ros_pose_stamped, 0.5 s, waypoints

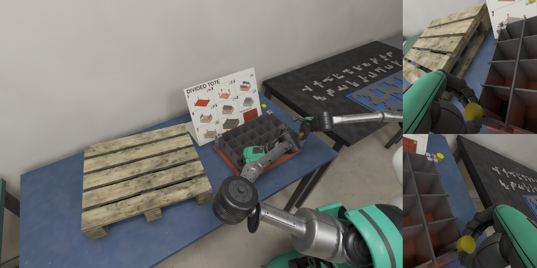R 556 -30 113, 3 -2 -100, 86 -51 3, 22, tips 15 28 124, 23 65 125, 6 65 125, -10 43 56, -22 42 51. L 464 285 113, 2 3 -100, -51 -86 -4, 22, tips 14 -27 124, 24 -62 125, 6 -64 125, -10 -43 56, -22 -42 51. Base. Camera -6 607 858, 67 -17 -72, -25 -97 -1
right_pose: {position: {x: 0.5557, y: -0.0300, z: 0.1134}, orientation: {x: 0.869, y: 0.495, z: 0.007, w: 0.015}}
right_gripper: {position: 0.0216}
right_thumb: {thumb_x: 0.0145, thumb_y: 0.0283, thumb_z: 0.1242}
right_index: {index_x: 0.0234, index_y: 0.0651, index_z: 0.1250}
right_middle: {middle_x: 0.0056, middle_y: 0.0647, middle_z: 0.1253}
right_ring: {ring_x: -0.0098, ring_y: 0.0432, ring_z: 0.0561}
right_little: {little_x: -0.0219, little_y: 0.0418, little_z: 0.0510}
left_pose: {position: {x: 0.4637, y: 0.2848, z: 0.1128}, orientation: {x: -0.964, y: 0.264, z: -0.006, w: 0.020}}
left_gripper: {position: 0.0216}
left_thumb: {thumb_x: 0.0145, thumb_y: -0.0266, thumb_z: 0.1240}
left_index: {index_x: 0.0240, index_y: -0.0623, index_z: 0.1254}
left_middle: {middle_x: 0.0055, middle_y: -0.0640, middle_z: 0.1254}
left_ring: {ring_x: -0.0101, ring_y: -0.0433, ring_z: 0.0556}
left_little: {little_x: -0.0221, little_y: -0.0419, little_z: 0.0510}
base: {forward: 0.0000, left: 0.0000, turn_left: 0.000}

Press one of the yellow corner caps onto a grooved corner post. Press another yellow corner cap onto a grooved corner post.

right_pose: {position: {x: 0.5561, y: -0.0296, z: 0.1033}, orientation: {x: 0.869, y: 0.495, z: 0.010, w: 0.011}}
right_gripper: {position: 0.0068}
right_thumb: {thumb_x: 0.0156, thumb_y: 0.0491, thumb_z: 0.1174}
right_index: {index_x: 0.0220, index_y: 0.0553, index_z: 0.1222}
right_middle: {middle_x: 0.0054, middle_y: 0.0543, middle_z: 0.1213}
right_ring: {ring_x: -0.0099, ring_y: 0.0434, ring_z: 0.0560}
right_little: {little_x: -0.0213, little_y: 0.0410, little_z: 0.0512}
left_pose: {position: {x: 0.4639, y: 0.2846, z: 0.1149}, orientation: {x: -0.965, y: 0.263, z: -0.007, w: 0.020}}
left_gripper: {position: 0.0067}
left_thumb: {thumb_x: 0.0177, thumb_y: -0.0469, thumb_z: 0.1178}
left_index: {index_x: 0.0211, index_y: -0.0512, index_z: 0.1214}
left_middle: {middle_x: 0.0057, middle_y: -0.0542, middle_z: 0.1210}
left_ring: {ring_x: -0.0104, ring_y: -0.0427, ring_z: 0.0557}
left_little: {little_x: -0.0216, little_y: -0.0415, little_z: 0.0510}
base: {forward: 0.0001, left: -0.0001, turn_left: 0.000}
